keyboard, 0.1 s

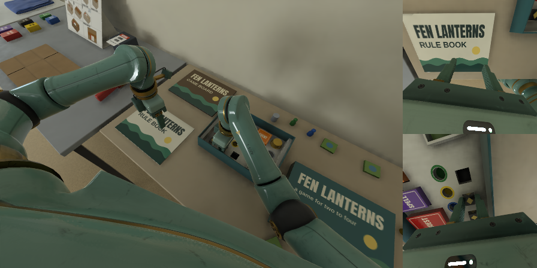R 86 531 277, -1 100 0, -61 -1 -79, 24. L -155 435 336, 0 100 0, 62 0 -78, 60. Base. Camera 565, 0 85 53, 100 0 0

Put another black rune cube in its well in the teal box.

R> r1 z15
